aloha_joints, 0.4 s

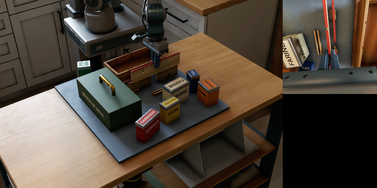R joints -37 36 -46 107 33 51 61, 548 22 123, 1 0 -100, -100 -8 -1, 4. Torso joints 547. Base. Camera 1726 -684 1015, -70 38 -60, 49 87 -3
[-0.643, 0.625, -0.797, 1.861, 0.569, 0.891, 1.066, 0.04, 0.547, 0.000, 0.000, 0.000]

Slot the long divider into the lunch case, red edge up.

[-0.790, 0.415, -0.885, 2.163, 0.467, 0.762, 1.094, 0.00, 0.547, 0.000, 0.000, 0.000]
